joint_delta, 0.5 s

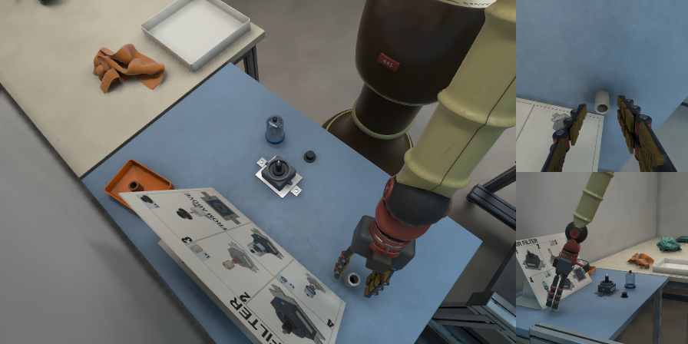R joints -24 58 3 93 -2 6 2, 688 293 48, 30 13 -94, -40 92 0, 54. Torso joints 347. Base. Camera 847 224 717, -25 -35 -90, -72 69 -6

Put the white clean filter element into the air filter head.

R500513505491495489505500 B500500500
